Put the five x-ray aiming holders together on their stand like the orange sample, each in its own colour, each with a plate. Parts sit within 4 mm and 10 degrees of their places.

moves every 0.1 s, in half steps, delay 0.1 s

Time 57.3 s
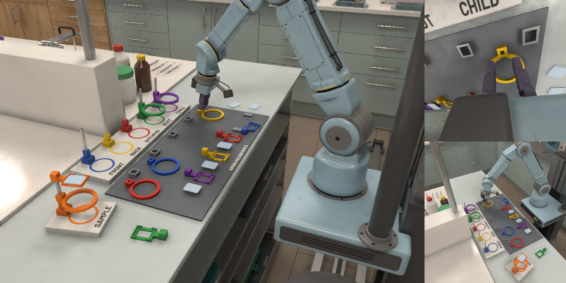C531 R491648548483598507539500592027e545542506

R487522509
R493520507
R498514506
R501508506
hold
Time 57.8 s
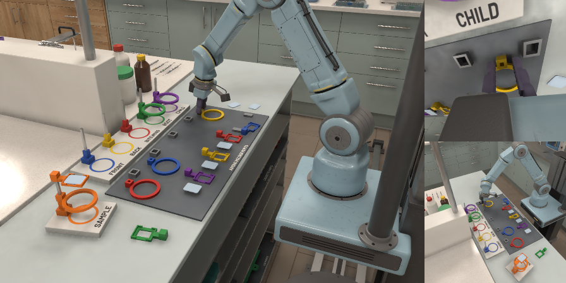C531 R488653550483598507537500593027e542545509

hold
R500500500500500500473
hold
hold
hold
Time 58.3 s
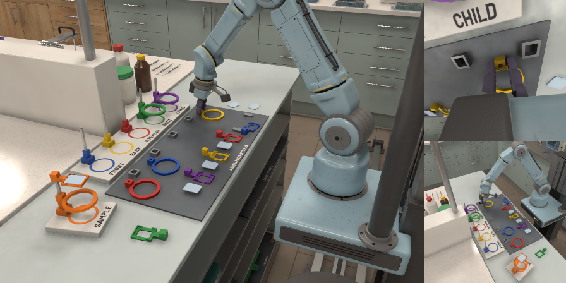C531 R488653551483598507537500593017e542545510

hold
hold
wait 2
R500486500
R498474499
R491474492
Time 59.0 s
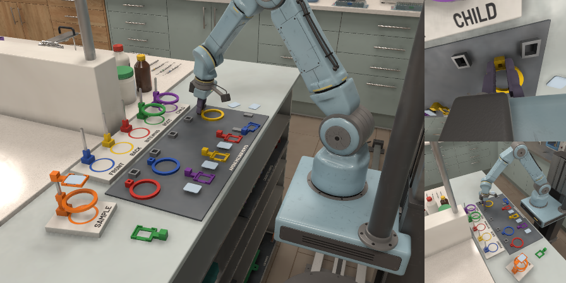C531 R488652551483598507537500593016e543545509

R479478484
R460474467
R440468449
R428466439
R426466438
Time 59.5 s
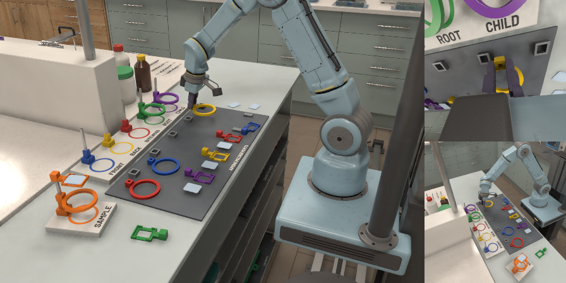C531 R480644543483598507537500593016e541543503

R425468440
R421468437
R422468436499502502500
R424468437
R423468438
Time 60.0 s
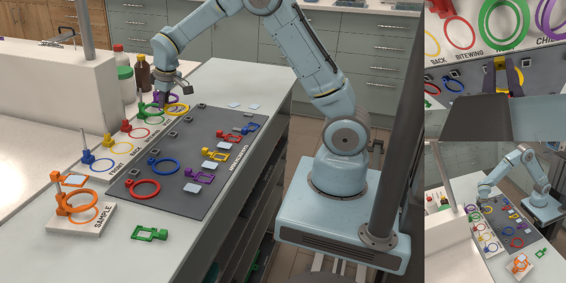C531 R458635526483598507538500592016e533545493

R423468438498500499500e459524464
R424468437
R424468437
R423468438
R425468440
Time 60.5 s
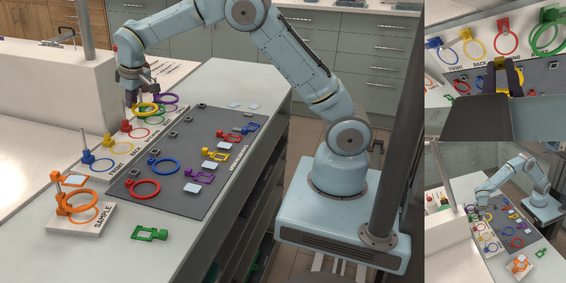C531 R437626509483598506538501592016e522552484

R437474447
R452480460
R471488479
R488496492
hold
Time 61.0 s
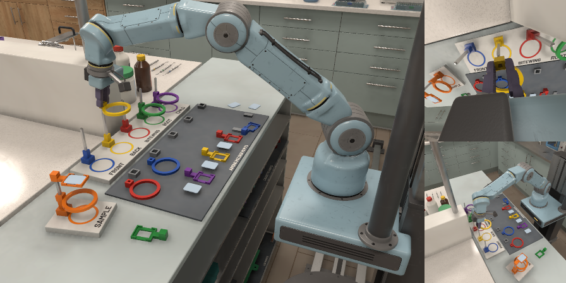C531 R422619496483598507539501592016e511562479

hold
R500498500
hold
hold
hold
R500508500500502500500
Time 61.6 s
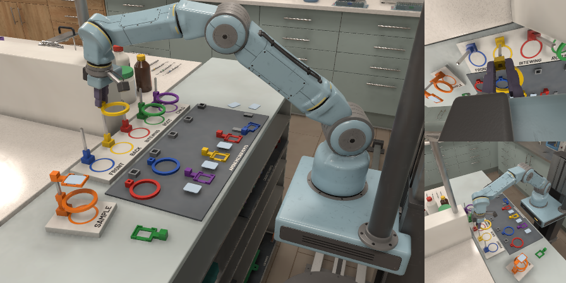C531 R422619496483598506538501592016e511562479

R500518500
R500522500
R500524500501500498500
R500530500
R500540500
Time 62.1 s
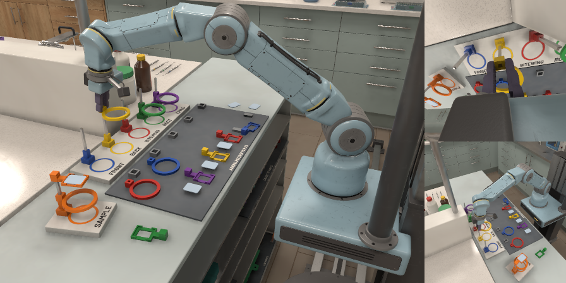C531 R422624496483598507539501592016e510563479

R502550501
R502554501501500503500
R501550498
R501538498501500503500
R500528500
